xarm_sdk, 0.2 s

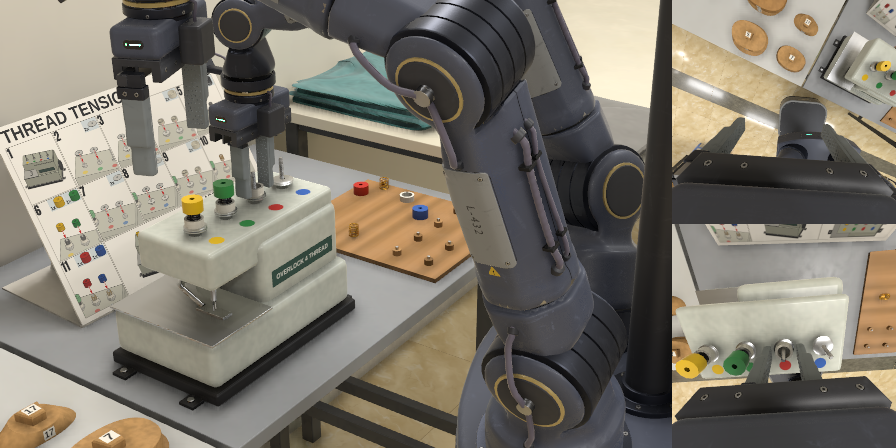R 493 -151 217, 1 0 -100, -34 -94 0, 35. L 424 223 430, 0 0 -100, 0 -100 0, 110. Base. Camera -12 1118 808, 27 -86 -43, -96 -28 -3
right.set_servo_cartesian([493.4, -150.8, 217.1, -179.8, -0.4, -19.6])
right.set_gripper_position(270)
left.set_servo_cartesian([424.3, 222.6, 429.8, 180.0, 0.1, 0.0])
left.set_gripper_position(850)
base.move(0.0, 0.0, 0.0)

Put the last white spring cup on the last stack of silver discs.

right.set_servo_cartesian([493.7, -151.0, 222.4, -179.8, -0.4, -19.6])
left.set_servo_cartesian([424.3, 222.5, 429.8, 180.0, 0.1, 0.0])
